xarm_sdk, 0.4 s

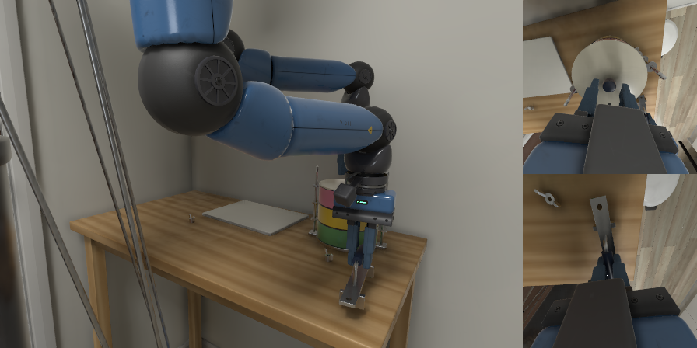R 412 -198 73, 0 0 -100, 45 -89 0, 15. L 600 -22 183, 0 0 -100, -5 -100 0, 40. Base. Camera -35 -505 317, 58 79 -19, 81 -59 2
right.set_servo_cartesian([411.9, -197.7, 73.3, 179.7, -0.2, 26.8])
right.set_gripper_position(137)
left.set_servo_cartesian([600.3, -21.9, 182.9, 179.8, -0.1, -2.6])
left.set_gripper_position(362)
base.move(0.0, 0.0, 0.0)

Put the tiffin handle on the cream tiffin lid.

right.set_servo_cartesian([434.2, -172.6, 144.6, 179.8, 0.3, 46.1])
right.set_gripper_position(0)
left.set_servo_cartesian([538.4, 10.8, 208.6, 179.6, 0.2, 11.7])
base.move(0.0, -0.1, 0.0)
